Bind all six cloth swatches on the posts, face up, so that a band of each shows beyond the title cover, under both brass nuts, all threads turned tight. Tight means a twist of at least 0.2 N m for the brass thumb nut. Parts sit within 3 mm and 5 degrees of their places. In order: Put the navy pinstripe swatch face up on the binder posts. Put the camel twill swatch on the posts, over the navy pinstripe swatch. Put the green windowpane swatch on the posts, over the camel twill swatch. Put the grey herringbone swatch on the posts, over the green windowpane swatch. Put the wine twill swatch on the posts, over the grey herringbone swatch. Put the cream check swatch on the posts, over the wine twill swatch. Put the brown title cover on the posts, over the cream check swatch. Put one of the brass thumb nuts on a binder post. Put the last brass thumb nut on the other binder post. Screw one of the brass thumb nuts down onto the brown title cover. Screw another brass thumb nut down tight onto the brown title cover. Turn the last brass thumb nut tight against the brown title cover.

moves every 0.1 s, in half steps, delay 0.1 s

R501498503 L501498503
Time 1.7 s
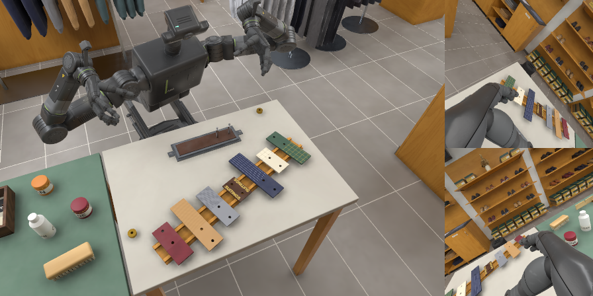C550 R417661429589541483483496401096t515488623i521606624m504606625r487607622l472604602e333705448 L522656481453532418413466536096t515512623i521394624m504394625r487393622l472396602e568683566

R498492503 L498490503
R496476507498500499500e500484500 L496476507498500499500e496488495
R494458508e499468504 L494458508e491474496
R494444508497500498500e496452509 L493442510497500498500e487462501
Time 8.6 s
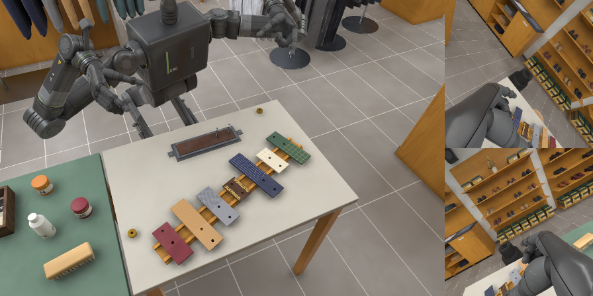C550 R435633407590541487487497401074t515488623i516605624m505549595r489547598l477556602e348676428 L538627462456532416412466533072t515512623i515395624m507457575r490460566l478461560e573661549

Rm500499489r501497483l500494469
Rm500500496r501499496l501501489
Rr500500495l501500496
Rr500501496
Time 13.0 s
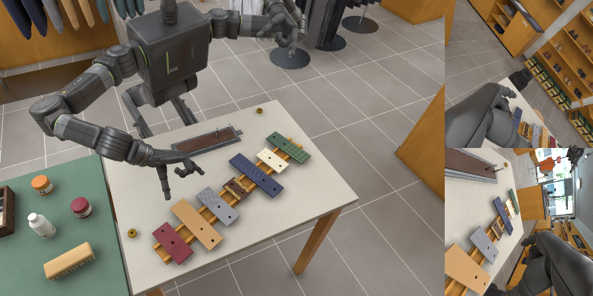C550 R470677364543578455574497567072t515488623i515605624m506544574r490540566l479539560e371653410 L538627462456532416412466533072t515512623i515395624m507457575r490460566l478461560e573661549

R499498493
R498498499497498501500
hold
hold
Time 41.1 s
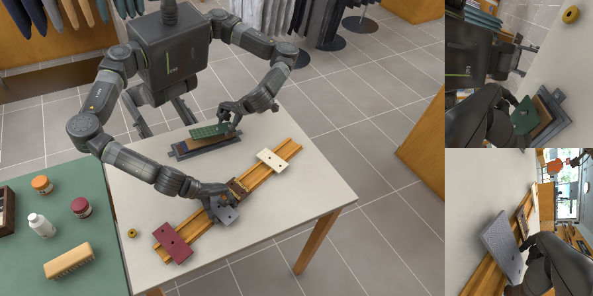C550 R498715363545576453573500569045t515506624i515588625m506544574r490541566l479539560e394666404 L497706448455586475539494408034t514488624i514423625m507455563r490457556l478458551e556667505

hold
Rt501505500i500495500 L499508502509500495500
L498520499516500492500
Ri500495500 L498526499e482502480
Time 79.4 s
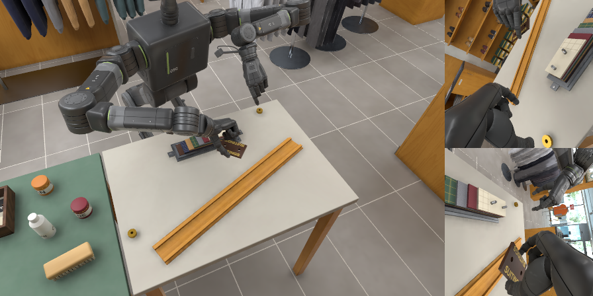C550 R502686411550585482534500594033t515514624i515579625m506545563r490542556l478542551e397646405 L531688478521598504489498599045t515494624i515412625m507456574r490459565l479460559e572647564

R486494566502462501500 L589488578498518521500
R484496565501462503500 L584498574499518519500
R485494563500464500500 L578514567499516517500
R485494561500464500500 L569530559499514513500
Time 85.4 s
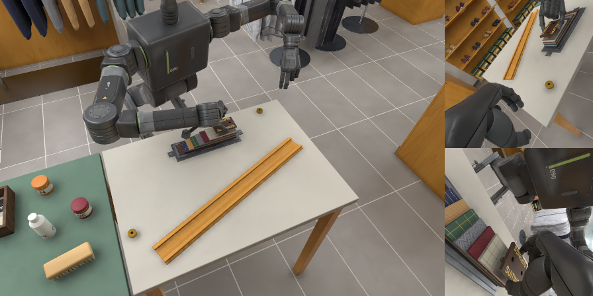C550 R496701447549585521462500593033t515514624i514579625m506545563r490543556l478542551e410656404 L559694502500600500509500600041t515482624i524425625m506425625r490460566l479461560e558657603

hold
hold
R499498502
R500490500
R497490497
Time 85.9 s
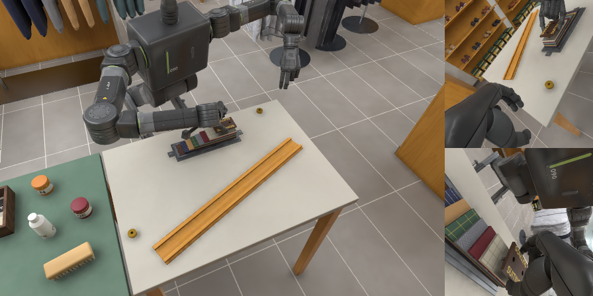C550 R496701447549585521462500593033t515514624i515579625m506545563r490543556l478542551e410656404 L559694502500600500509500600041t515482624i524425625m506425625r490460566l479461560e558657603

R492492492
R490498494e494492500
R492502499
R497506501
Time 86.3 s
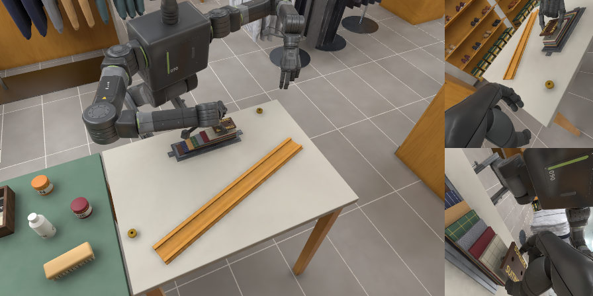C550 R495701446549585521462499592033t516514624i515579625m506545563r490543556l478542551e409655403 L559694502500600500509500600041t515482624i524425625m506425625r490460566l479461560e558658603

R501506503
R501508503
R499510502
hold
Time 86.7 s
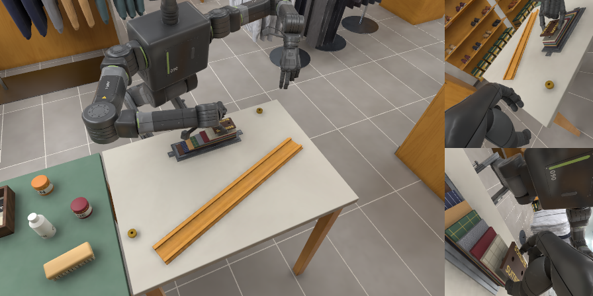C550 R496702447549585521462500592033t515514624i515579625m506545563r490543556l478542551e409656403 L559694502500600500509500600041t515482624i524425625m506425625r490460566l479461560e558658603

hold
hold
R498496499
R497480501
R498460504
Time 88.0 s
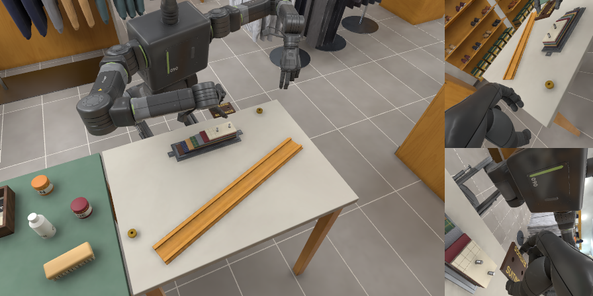C550 R495684449549585521462500592033t514514624i515579625m506545563r490543556l478542551e409647404 L559694502500600500509500600041t515482624i523425625m506425625r490460566l479461560e558657603

hold
R500524494
R503552488503500499500
R504568484t502523496e502534496
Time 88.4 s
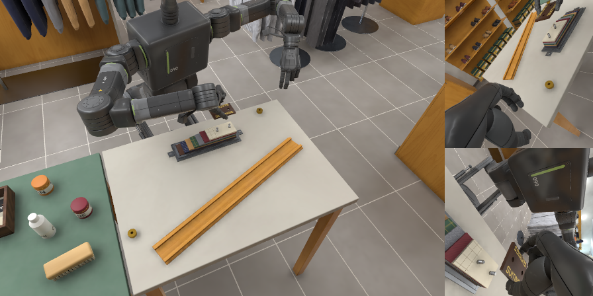C550 R495689448549585521462499592033t514514624i515579625m506545563r490543556l478542551e409650404 L559694502500600500509500600041t515482624i524425625m506425625r490460566l479461560e558657603

R502562486
R499546491
R498530499
R497516501
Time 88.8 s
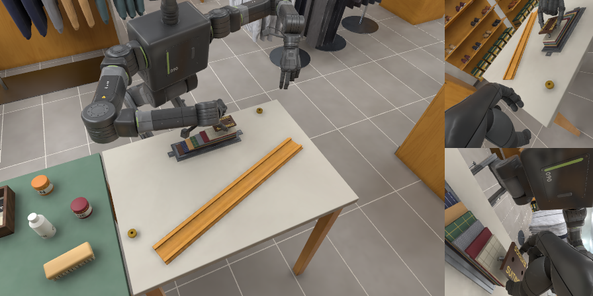C550 R496700446549584522462498592033t514514624i515579625m506545563r490543556l478542551e409655404 L559694502500600500509500600041t515482624i524425625m506425625r490460566l479461560e558658603

R497510501
R499506502
R501506503
R499506502t503524495
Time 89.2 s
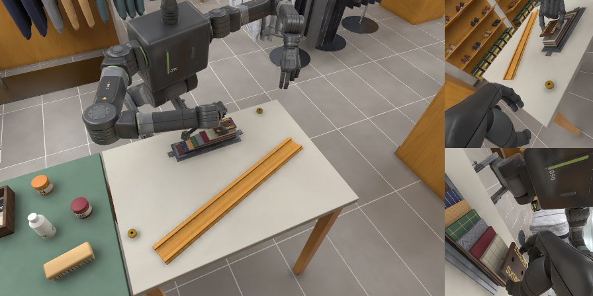C550 R496702447549584522462499592033t514514624i515579625m506545563r490543556l478542551e410656403 L559694502500600500509500600041t515482624i524425625m506425625r490460566l479461560e558658603

R497506501
hold
hold
hold
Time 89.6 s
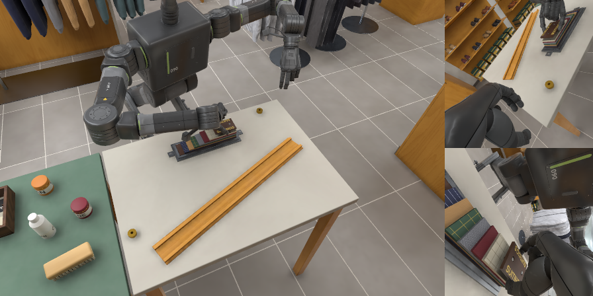C550 R496703447549584522462499592033t515514624i515579625m506545563r490543556l478542551e409657403 L559694502500600500509500600041t515482624i524425625m506425625r490460566l479461560e558658603

R497504497510500496500
R496510494516500492500
R493514495513500495500
R496510498e500504500
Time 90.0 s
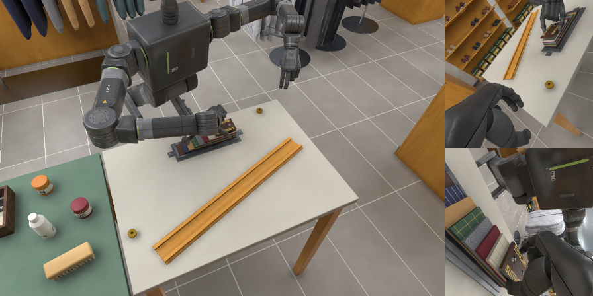C550 R496705446552581528462493592033t515514624i515579625m506545563r490543556l478542551e408661403 L559694502500600500509500600041t515482624i524425625m506425625r490460566l479461560e558658603

R499508502492500503500
R500504504484500506500
R498500504485500505500
hold
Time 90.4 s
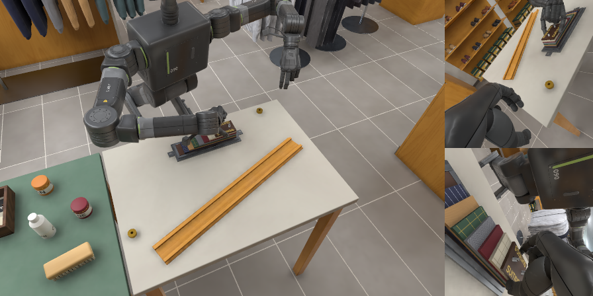C550 R496706447550584522462498592033t515514624i515579625m506545563r490543556l478542551e409658403 L559694502500600500509500600041t515482624i524425625m506425625r490460566l479461560e558658603

hold
Rt502517498i502483498
R497500501t501506500i501494500
Rt500499500i500501500
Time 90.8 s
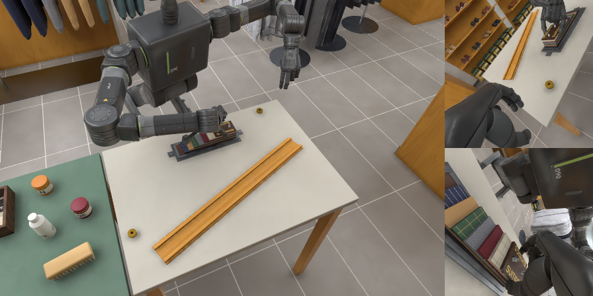C550 R496706447549584522462499592034t515514624i515580626m506545563r490543556l478542551e409658403 L559694502500600500509500600041t515482624i523425625m506425625r490460566l479461560e558658603

Rt500499500i500501500
Rt500498500i500502500
Rt500498500i500502500
Rt500494500i500505500m500499502r500499501l500499501
Rt500493500i500506500m500499505r500500503l500500503
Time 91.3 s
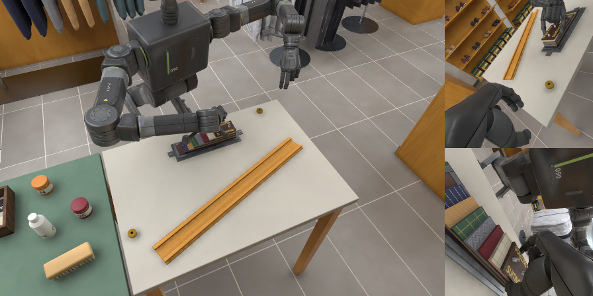C550 R496706447549584522462499592039t515510624i515584626m506545563r490543556l478542551e409658403 L559694502500600500509500600041t515482624i524425625m506425625r490460566l479461560e558658603

Rt500495500m500500506r500499504l501498505
Rm500500506r500497505l500499503
Rm500500506r500498506l501497504
R498494499m500499505
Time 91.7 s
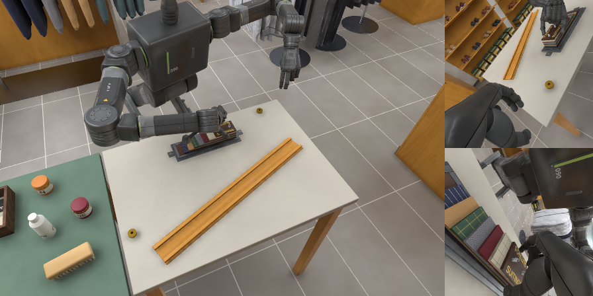C550 R496706447549584522462499592046t515505624i515588626m506544571r490540562l478540556e409658403 L559694502500600500509500600041t515482624i524425625m506425625r490460566l479461560e558658603

R498488499t500501500r500501503l501499503
R497476501r500500502
R496464500m500500501
R488450488500506500500l500501501
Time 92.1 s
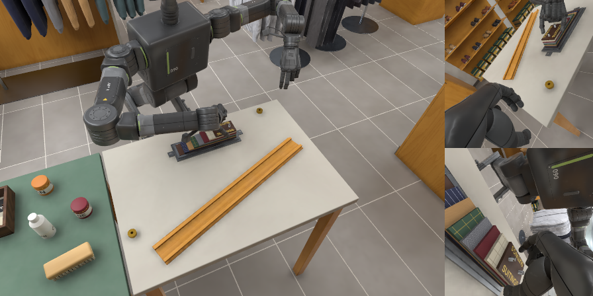C550 R496702447549584522462499592045t515506624i515588626m506544574r490540566l479539559e409657403 L559694502500600500509500600041t515482624i524425625m506425625r490460566l479461560e558658603

R477444471501516498500e459472500
R462464452499526497500e432478502
R452486439499532497500e413490505
R447500435499536497500
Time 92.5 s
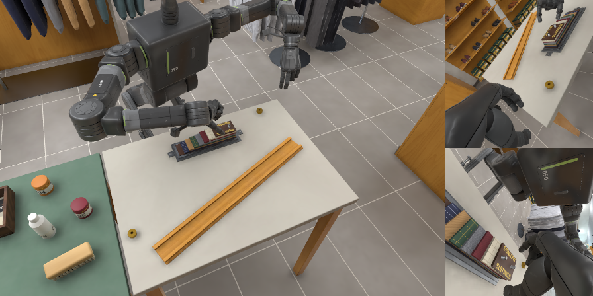C550 R490695437553584513477500597045t515506624i515588626m506544574r490540566l479539560e396653404 L559694502500600500509500600041t515482624i524425625m506425625r490460566l479461560e558657603

R448502433499536497500
R449502431498538499500
R448502433498538499500
R449500435498536499500e427500524
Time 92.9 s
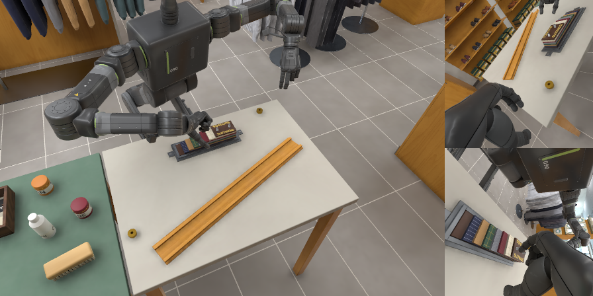C550 R479695423555583498503501600045t515506624i515588626m506544574r490540566l479539560e379654407 L559694502500600500509500600041t515482624i524425625m506425625r490460566l479461560e558657603

R449500435499536497500e430500527
R450500434499536497500e434502529
R450502434499538497500
R450502434498538499500
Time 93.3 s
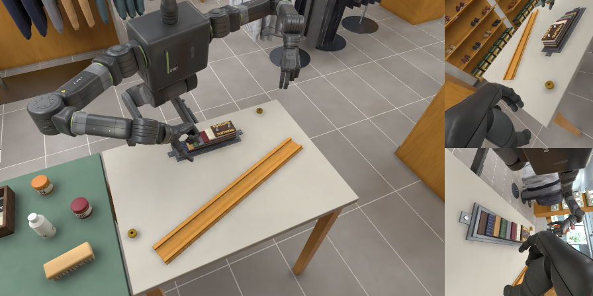C550 R469696409554582483529501596045t515506624i515588626m506544574r490540566l479539560e365655413 L558694502500600500509500600041t515482624i524425625m506425625r490460566l479461560e558658603

R451500434498538499500
R451502434498536499500
R451502434499536497500
R452502433499536497500
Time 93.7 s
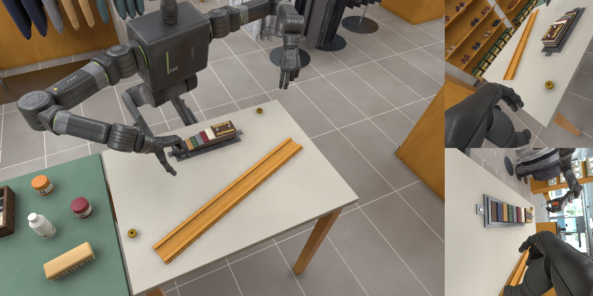C550 R459697395549582469553501585045t515506624i515588626m506544574r490540566l479539560e356657419 L558694502500600500509500600041t515482624i524425625m506425625r490460566l479461560e558658603

R452500433498536499500
R452500433496538498500
R454500433496538498500
R452502433498538499500
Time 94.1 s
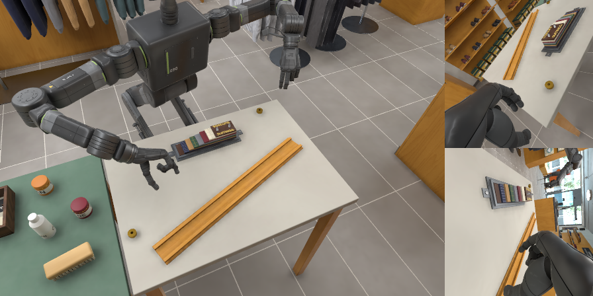C550 R449697380540580456573501568045t515506624i515588626m506544574r490540566l479539560e350658424 L558694502501600500509500600041t515482624i523425625m506425625r490460566l479461560e558658603

R452502433499536497500
R452504433499536497500
R452508428496536498500
R453518431498534499500
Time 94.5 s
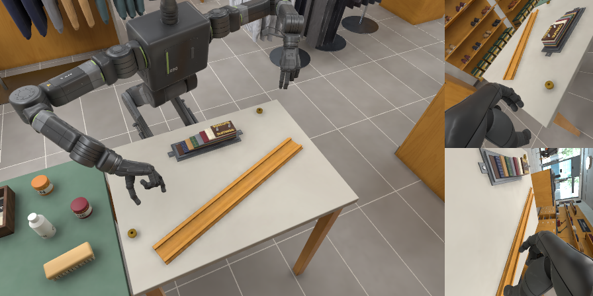C550 R439698365528580446588501547045t515506624i515588626m506544574r490540566l479539560e347658427 L558694502501600500509500600041t515482624i523425625m506425625r490460566l479461560e558658603

R454526433498532499500
R456534439498528499500
R462538445498522499500
R472534458498516499500
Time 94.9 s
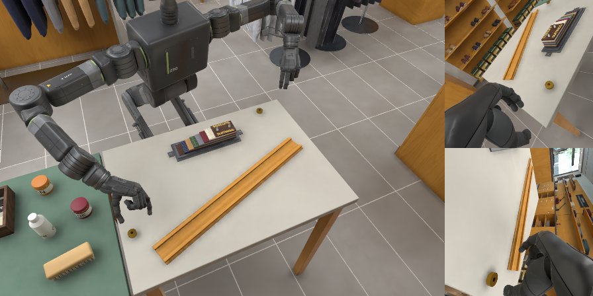C550 R429705352518579441596500529045t515506624i515588626m506544574r490540566l479539560e347659427 L558694502501600500509500600041t515482624i524425625m506425625r490460566l479461560e558658603

R482526471498510499500
R491512485
R495502496500502500500
hold
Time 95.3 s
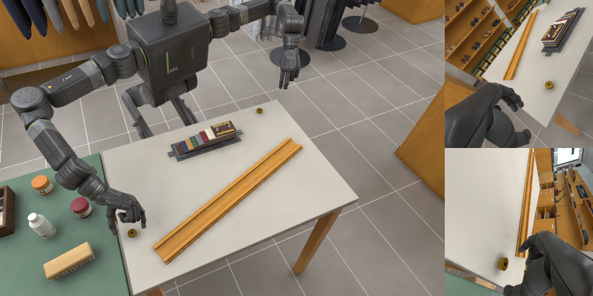C550 R427709348515579440597500524045t515506624i515588626m506544574r490540566l479539560e347659426 L558694502501600500509500600041t515482624i524425625m506425625r490460566l479461560e558658603

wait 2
R502498501
R502500501t500503500i500498500
R504514502t500508500i500493500
R504528502t500512500i500489500
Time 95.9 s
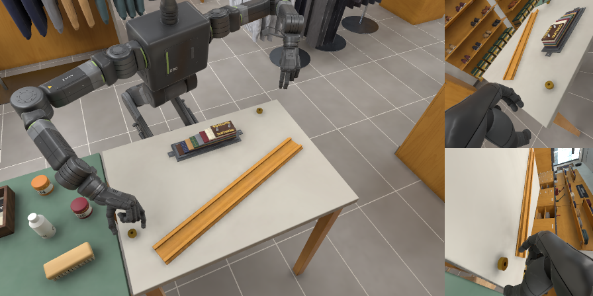C550 R427709348515579440597500524043t515507624i515587626m506544574r490540566l479539560e347659426 L558694502501600500509500600041t515482624i524425625m506425625r490460566l479461560e558658603

R504536502t500510500i500489500
R502534501t501504500i501496500
R499520502t500498500i500498500
Rt500498500i500498500
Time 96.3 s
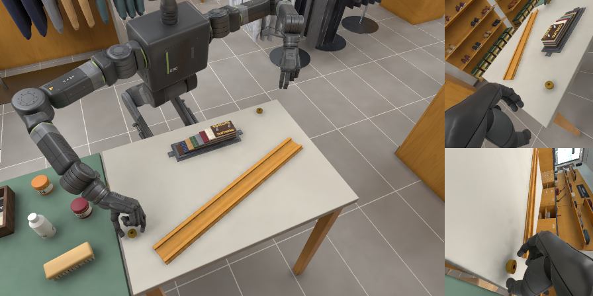C550 R428716348515579440597500524028t515517624i515577626m506544574r490540566l479539560e348660425 L558694502501600500509500600041t515482624i524425625m506425625r490460566l479461560e558658603

Rt500507499i500490498m500500499r500500499l500500499
Rt501517497i502482496m500500497r500500497l500500497
Rt501521496i502480495l501500497
Rt499496501i499507502m500500501r500500501l500500501
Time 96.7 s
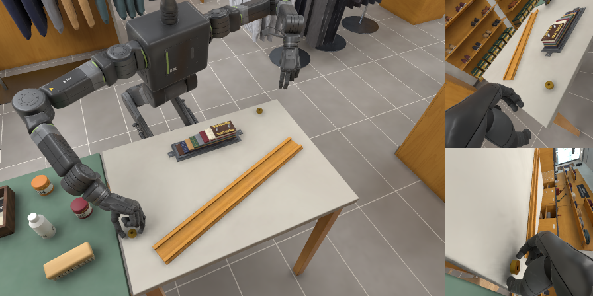C550 R427716348515579440597500524013t516526623i516564623m506544572r490540564l478539558e348660425 L558694502501600500509500600041t515482624i524425625m506425625r490460566l479461560e558658603

Rt499491502i498513503l500500502
R502498501t500490502i499514502
Rt500495500i500505500m500500501
Rt500499500i500500499
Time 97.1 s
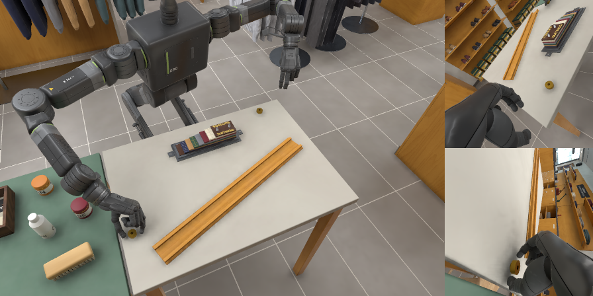C550 R428716348515579440597500524027t515518625i515577626m506544574r490540566l478539559e348660425 L558694502501600500509500600041t515482624i524425625m506425625r490460566l479461560e558658603

Rt500501500i500498500
hold
R501496503t500501500i500499500
Rt500506500i500495500 L492500494
Ri500494500 L478502484
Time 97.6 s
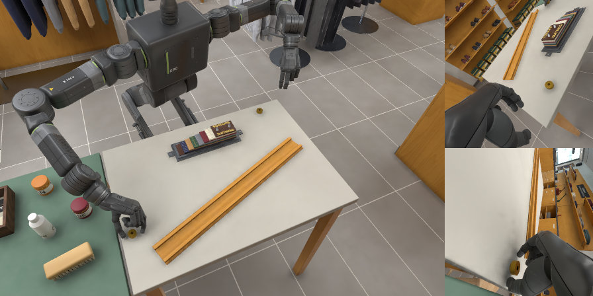C550 R428716348515579440597500524025t515519625i515574626m506544574r490540566l478539559e348660425 L558694502501600500509500600041t515482624i523425625m506425625r490460566l479461560e558657602

Rt500506500i500494500 L459506468
Rt500505500i500494500 L440508451
Rt500505500i500494500 L431514443
Rt500505500i500494500 L430520445
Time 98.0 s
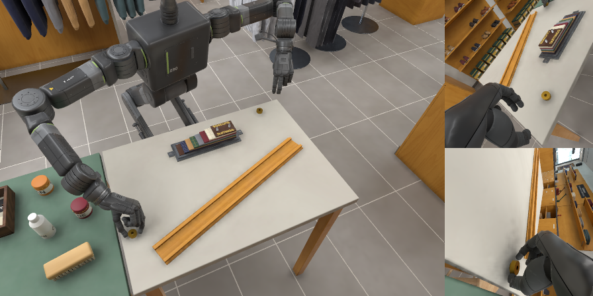C550 R428716348515579440597500524014t515526625i515567626m506544574r490540566l478539559e348660425 L547696493501600500509500600041t515482624i523425625m506425625r490460566l479461560e564657593

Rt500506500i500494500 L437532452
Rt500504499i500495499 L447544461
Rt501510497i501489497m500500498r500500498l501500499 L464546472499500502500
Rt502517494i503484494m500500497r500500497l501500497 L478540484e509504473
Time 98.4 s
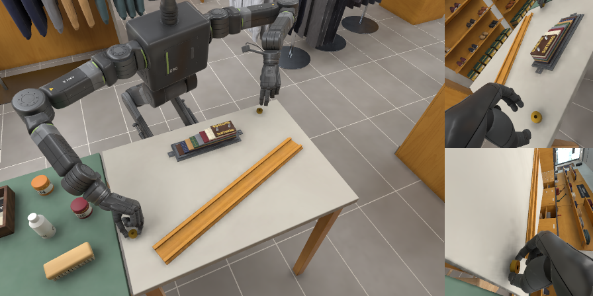C550 R428716348515579440597500524011t515528625i515564626m506544574r490540565l479539559e348660425 L536705484500600500509500600041t515482624i523425625m506425625r490460566l479461560e569658581

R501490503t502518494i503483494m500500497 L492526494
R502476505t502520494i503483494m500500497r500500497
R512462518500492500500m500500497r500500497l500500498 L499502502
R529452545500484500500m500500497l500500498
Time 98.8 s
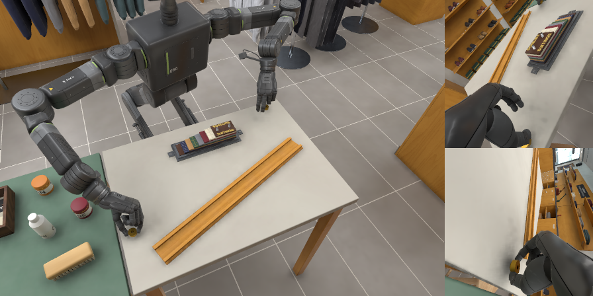C550 R429713349516579441597500526010t514528624i516563625m506544570r490540562l479539556e348660426 L535708483500600500509500600041t515482624i523425625m506425625r490460566l479461560e570658579

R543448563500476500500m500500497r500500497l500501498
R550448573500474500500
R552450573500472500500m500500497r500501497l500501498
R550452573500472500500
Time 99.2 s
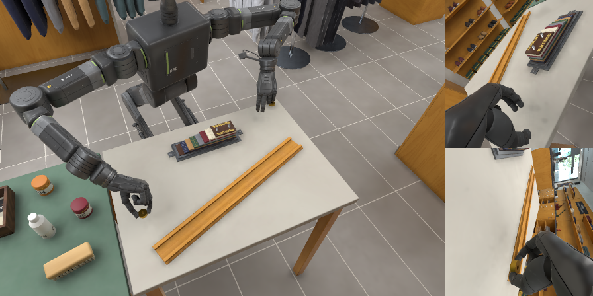C550 R438703363526579444591500542010t514529624i516563625m507544567r490540559l479541554e347659427 L535708483500600500509500600041t515482624i523425625m506425625r490460566l479461560e570658579

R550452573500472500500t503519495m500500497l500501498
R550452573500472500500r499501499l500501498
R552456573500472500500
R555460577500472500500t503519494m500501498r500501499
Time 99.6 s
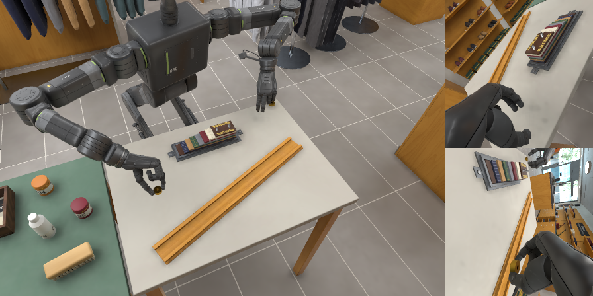C550 R449694377536579450581501559010t515529625i516563625m507544564r490541557l478542551e348658425 L535708483500600500509500600041t515482624i523425625m506425625r490460566l479461560e570658579

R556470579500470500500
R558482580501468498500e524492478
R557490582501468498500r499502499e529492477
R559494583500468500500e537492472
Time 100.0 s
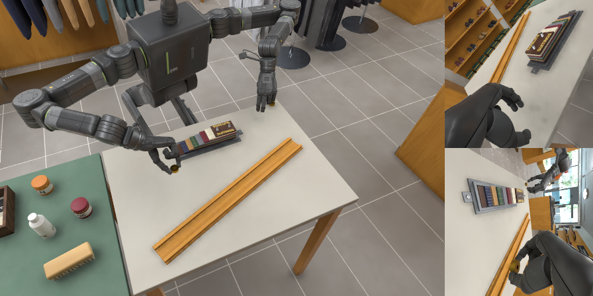C550 R461690394546578459566500575010t515529625i516563625m507545562r490542556l478542551e353657421 L535708483500600500509500600041t515482624i523425625m506425625r490460566l479461560e570658579

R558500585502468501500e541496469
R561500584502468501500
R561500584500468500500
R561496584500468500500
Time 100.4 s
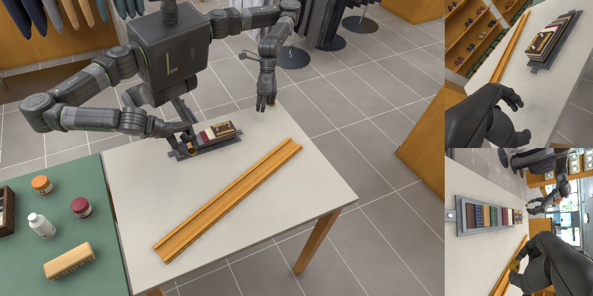C550 R474690411554579470548500588010t515529625i516563625m507545562r489543556l478542551e363656414 L535708483500600500509500600041t515482624i523425625m506425625r490460566l479461560e570659579

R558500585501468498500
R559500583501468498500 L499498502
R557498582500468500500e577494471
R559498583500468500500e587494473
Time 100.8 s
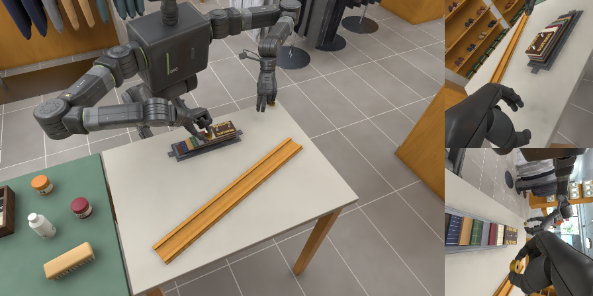C550 R486690429559579484526500596010t515529625i516563625m507545562r489543556l478542551e378656408 L535708483500600500509500600041t515482624i523425625m506425625r490460566l479461560e570658579

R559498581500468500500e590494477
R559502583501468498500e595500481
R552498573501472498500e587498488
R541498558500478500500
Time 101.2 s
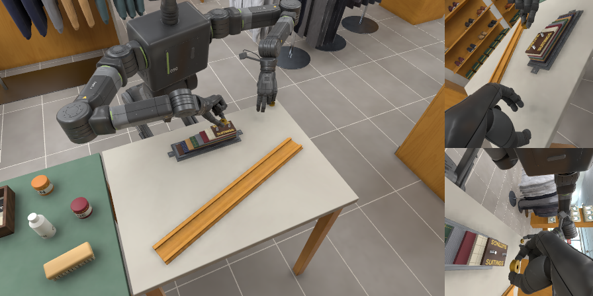C550 R498691445561579497505500600010t515529625i516563625m507545562r489543556l478542551e396655404 L536708483500600500509500600041t515482624i523425625m506425625r490460566l479461560e570658579

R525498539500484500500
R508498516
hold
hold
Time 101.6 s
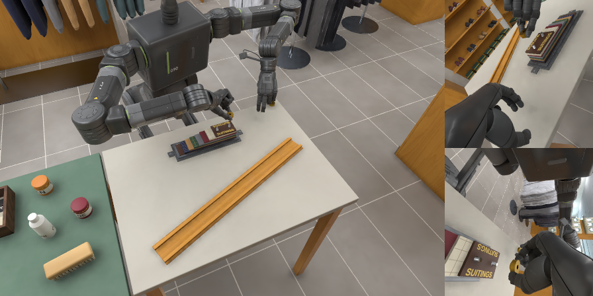C550 R502691450561579501498500600010t515529625i516563625m507545562r489543556l478542551e402656403 L535708483500600500509500600041t515482624i523425625m506425625r490460566l479461560e569658579

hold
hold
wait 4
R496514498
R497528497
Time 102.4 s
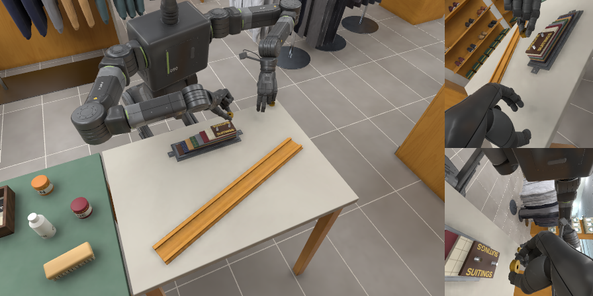C550 R502691450561579501498500600010t515529625i516563625m507545562r489543556l478542551e402656403 L535708483500600500509500600041t515482624i523425625m506425625r490460566l479461560e569658579

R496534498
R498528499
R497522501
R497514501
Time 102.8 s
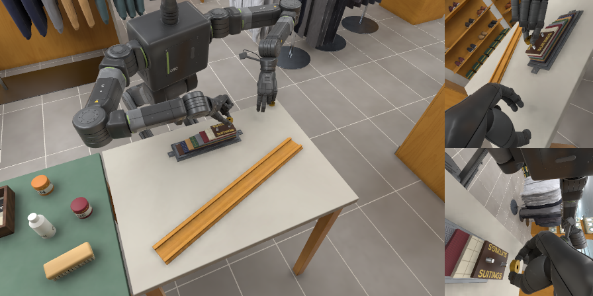C550 R502698449561579501498500600010t515529625i516563625m507545562r489543556l478542551e402660403 L535708483500600500509500600041t515482624i523425625m506425625r490460566l479461560e569658579

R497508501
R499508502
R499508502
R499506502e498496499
